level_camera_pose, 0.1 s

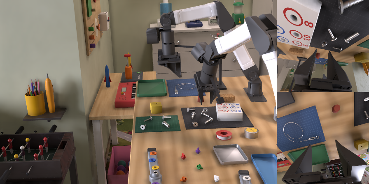R 165 465 1639, 4 100 -2, -9 -2 -100, 75. L 247 530 1418, -5 85 53, -100 -1 -8, 36. Camera 580, -2 32 95, 100 5 0
R541616660504600498491498400075 L562632605495585553400499492036

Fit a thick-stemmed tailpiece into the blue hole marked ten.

L562633604496584553400499494036
